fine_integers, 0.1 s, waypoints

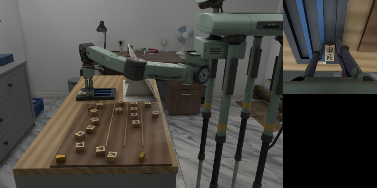R 808 -80 41, 0 0 -100, -4 100 0, 33. Base. Camera 519 1206 508, 0 -94 -35, -100 0 0
80835,-8042,4054,667,-31362,9,3320,0,0,0

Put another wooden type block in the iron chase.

80822,-8042,4469,662,-31374,-17,3262,50,-29,5
